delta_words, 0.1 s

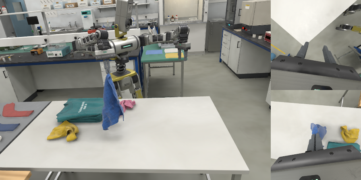R -187 364 1057, 9 92 -39, -97 -1 -24, 2. L 310 429 1401, 0 100 0, -50 0 87, 50. Base. Camera 1571, -4 42 91, 100 8 0

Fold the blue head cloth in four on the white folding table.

R right 21 up 21 away 29 tipnear 1 ccw 4 tipright 1 open 1 L right 0 B500500500
